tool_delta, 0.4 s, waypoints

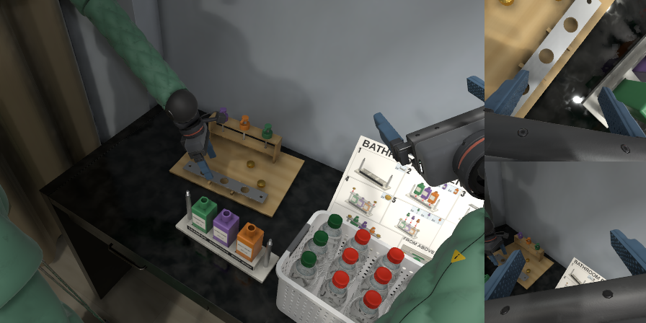R 252 266 381, -3 21 98, 89 -43 12, 110. L -57 773 758, 36 92 -11, -3 -11 -99, 90. Base. Camera 896, 3 71 71, 100 -5 0

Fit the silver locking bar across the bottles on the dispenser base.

R499501500 L497451528487519551500 B500500500
